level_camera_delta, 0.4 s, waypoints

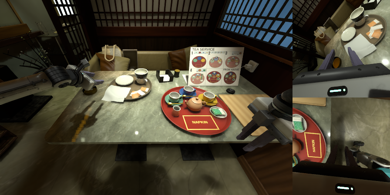R 360 378 183, 0 100 0, -5 0 -100, 30. L -292 327 548, 7 53 85, 78 50 -37, 55. Base. Camera 514, 0 66 75, 100 0 0

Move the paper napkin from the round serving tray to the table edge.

R500500500500500500500 L487548472463471474500 B500500500
